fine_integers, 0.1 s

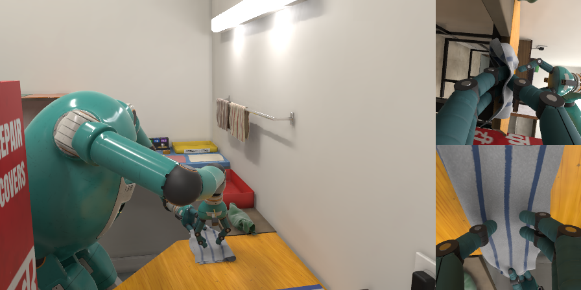R 404 -45 735, -5 20 -98, -98 -19 1, 28, tips 0 -23 145, 12 22 147, -12 22 147. L 369 118 711, 57 -81 -14, 9 -11 99, 0, tips 0 4 146, 12 -3 148, -12 -7 147. Base. Camera 450 -1302 1276, -2 98 -18, 100 2 0
40410,-4469,73471,-23149,19111,2520,2801,0,-2330,14546,1152,2163,14673,-1151,2200,14661,36899,11787,71101,16455,5371,4482,0,0,397,14635,1152,-347,14766,-1151,-703,14732,0,0,0

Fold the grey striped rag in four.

40352,-4201,73469,-23149,19111,2521,2832,0,-2316,14545,1152,2151,14679,-1152,2200,14655,36901,11784,71102,16454,5372,4482,0,0,-1761,13311,1152,1464,13830,-1151,1007,13877,-12,13,1
